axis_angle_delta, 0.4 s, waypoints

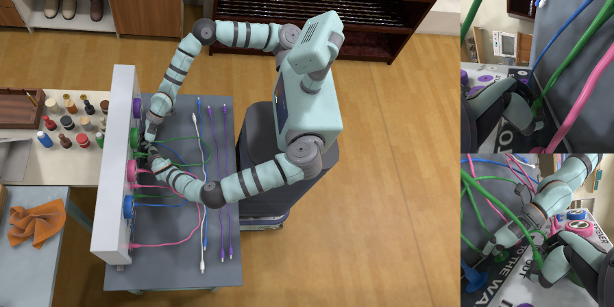R 585 34 159, 57 0 -82, 0 100 0, 4, tips 15 27 90, 15 49 91, 5 38 53. L 583 46 40, 57 -9 -81, 0 99 -11, 4, tips 14 -27 89, 15 -49 91, 6 -38 52. Base. Camera 413 653 1382, -13 -42 -90, -99 5 12

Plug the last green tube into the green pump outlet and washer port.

right position: 0.2 -0.1 0.0; rotation: 0.13 0.33 -0.94 0.1; gripper: 0.0; thumb: 0.1 1.0 -0.4; index: 0.2 -1.0 -0.5; middle: 0.0 0.0 0.0
left position: 0.3 -0.1 0.4; rotation: 0.32 0.07 0.95 0.7; gripper: 0.0; thumb: 0.2 -1.0 -0.4; index: 0.2 1.0 -0.5; middle: 0.0 0.0 0.1
base: 0.0 0.0 0.0
